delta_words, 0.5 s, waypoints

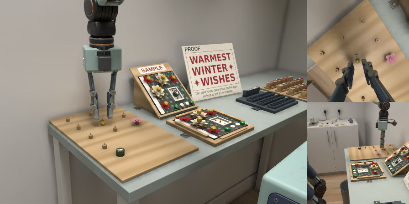R -130 309 774, 0 100 0, 95 0 31, 25. Base. Camera 363, 1 34 94, 100 -4 0

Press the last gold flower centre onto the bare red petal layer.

R down 17 near 1 tipaway 0 B500500500
